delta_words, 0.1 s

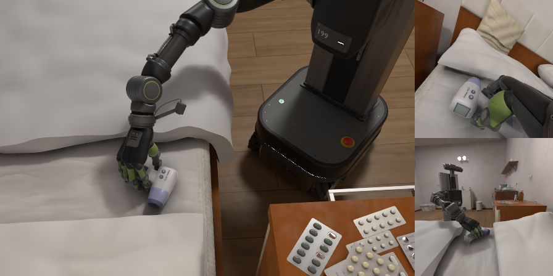R -169 817 452, 19 95 -26, -44 -16 -89, 46, tips 16 16 113, 25 76 114, 6 82 115, -11 78 111, -28 81 97. Camera 1377, -3 82 57, 100 3 0

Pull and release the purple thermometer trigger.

R right 0 close 3t500502500i500499500m500499500r500494500l500499501
